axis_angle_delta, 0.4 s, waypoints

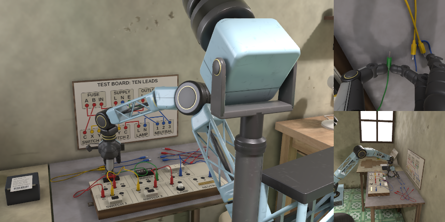R 828 138 834, 11 -5 -99, 89 -44 12, 4, tips 0 -16 158, 30 103 172, 0 11 160, -30 107 171. Camera -469 645 1519, 82 -51 -27, -53 -85 0

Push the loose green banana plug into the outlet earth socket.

position: -0.4 0.7 5.0; rotation: -0.36 0.13 0.93 10.3; gripper: 0.0; thumb: 0.0 0.9 -0.5; index: 0.0 -0.8 0.4; middle: 0.0 -1.5 -0.9; ring: 0.0 0.2 -0.2
